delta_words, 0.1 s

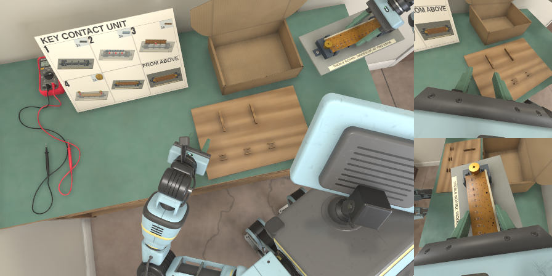R 485 841 557, -60 76 -26, -42 -1 91, 53. L -17 894 219, 27 64 72, 93 1 -36, 45. Base. Camera 1049, 1 97 24, 100 -1 0

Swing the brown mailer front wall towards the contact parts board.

R right 2 up 7 near 1 tipleft 1 close 10 L up 1 near 2 tipaway 0 B501504501
